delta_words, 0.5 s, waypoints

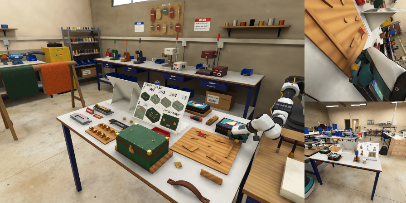R 522 618 885, 17 94 29, -85 -1 52, 11, tips 17 28 106, 17 65 108, 7 44 69, -10 40 61, -21 39 55. Base. Camera 1457, 0 37 93, 100 0 0

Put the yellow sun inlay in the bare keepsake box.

R up 15 close 11t500506498i501492497m500500495r499502495l500502495 B500500500
